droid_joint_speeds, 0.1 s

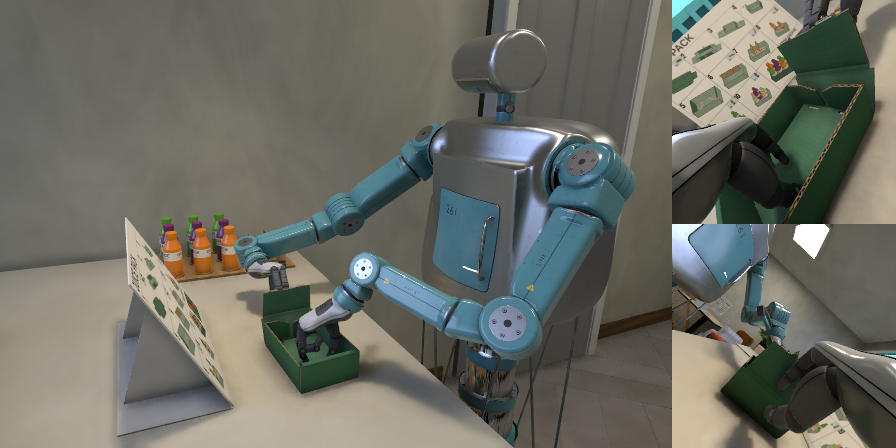R joints 46 22 -19 35 108 -100 -107, 483 -184 916, -5 70 -71, -6 71 70, 15, tips 15 26 124, 15 68 125, 6 43 74. L joints 39 11 -62 95 9 -76 49, 462 -13 868, 0 -1 -100, -96 27 0, 20, tips 15 -22 125, 15 -70 126, 6 -43 74. Torso joints 371. Base. Camera 787 809 1408, -39 -88 -27, -92 40 2

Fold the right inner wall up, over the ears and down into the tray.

[-0.13, -0.05, -0.14, 0.32, 0.11, 0.24, 0.15, 0.84, 0.000, 0.000, 0.000, 0.000, 0.000, 0.000, 0.000, 0.000, 0.000, 0.00, 0.00, 0.00, -0.01, 0.00, 0.00, 0.00, 0.76, -0.002, -0.012, -0.003, 0.000, 0.000, 0.000, 0.000, 0.000, 0.000, 0.000, 0.000, 0.000, 0.00]
